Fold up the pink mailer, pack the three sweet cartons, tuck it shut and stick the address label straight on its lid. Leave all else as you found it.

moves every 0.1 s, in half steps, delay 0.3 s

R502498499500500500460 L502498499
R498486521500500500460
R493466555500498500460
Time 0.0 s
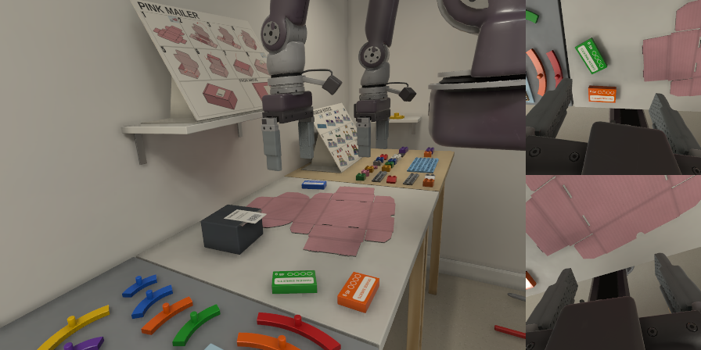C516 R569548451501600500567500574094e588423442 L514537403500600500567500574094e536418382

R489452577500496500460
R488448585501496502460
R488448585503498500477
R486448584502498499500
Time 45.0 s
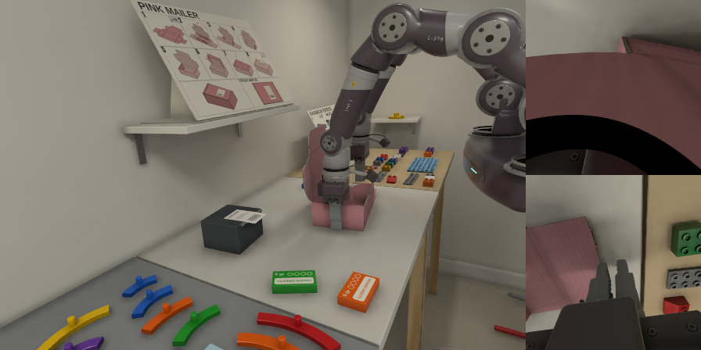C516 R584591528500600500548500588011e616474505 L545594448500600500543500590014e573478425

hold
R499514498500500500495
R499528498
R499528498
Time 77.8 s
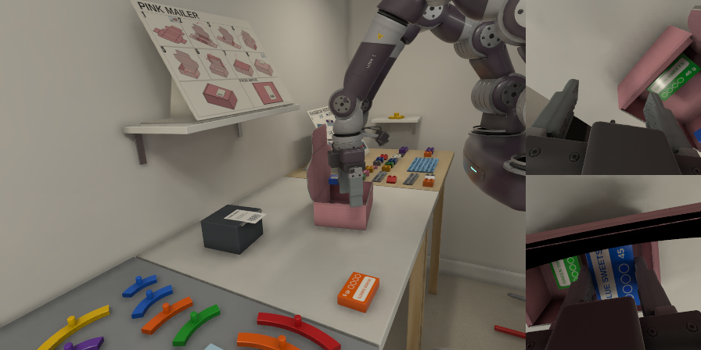C516 R557578482485599508539499592049e608464475 L550571433505600505492496600080e584459409

R502528499 L482516392500444493500
R503514500 L479516392501442492500
R503504500498500501514 L479518392500444493500
L480522394499456496500
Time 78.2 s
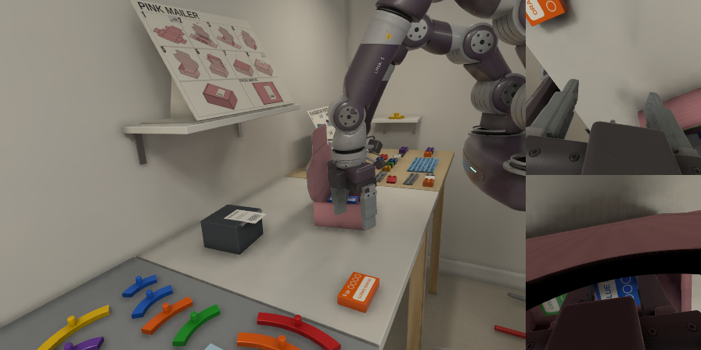C516 R556593481485599507540500592049e601474475 L546574410509599509452497588080e578460396

R503492500 L480526401499468496500
R503458500 L487532431499482498500
R504424502 L495536462
R507408507 L501524484
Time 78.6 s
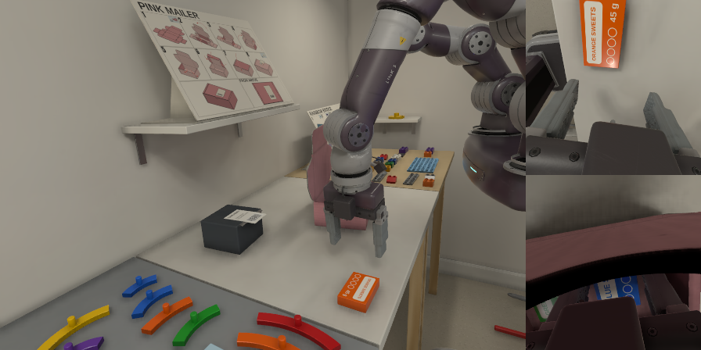C516 R557595481484599506540500592063e600476476 L541578387510598514422499563080e573464381

R513410515500504500500
R530434538486522501500
R548462559470542502500 L503498500
R554484572464552504500
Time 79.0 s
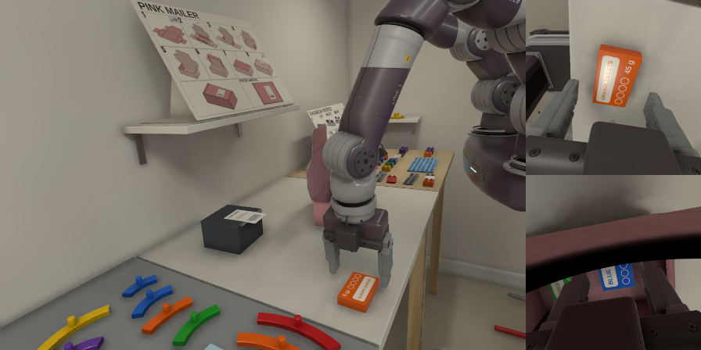C516 R557581482484598506540501592063e607466476 L538585377510598515418500557080e568469375

R558494577464554504497
R559500576464554504500
R559500576464554504500
R558500574464552504500
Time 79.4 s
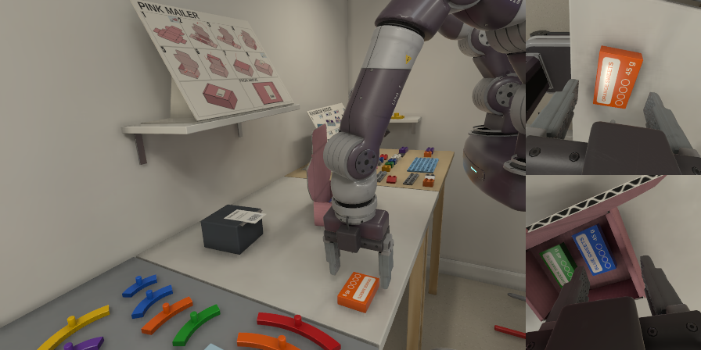C516 R565572493482598493562517577063e617459485 L539585377510598515418500557080e568470375

R558500574464552504500
R558500574465552503500
R555496569465554503500
R544476540464554504500
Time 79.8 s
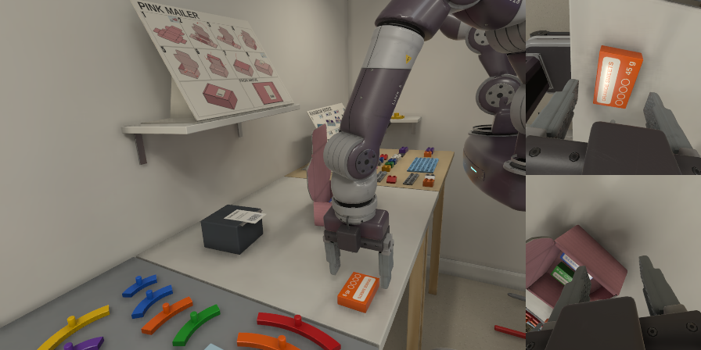C516 R577572509471593475585537539060e626460500 L539585377510598515418500557080e568470375

R530454503466550505500
R508440467472542503500
R492436444480530502500
R489448447488514501500
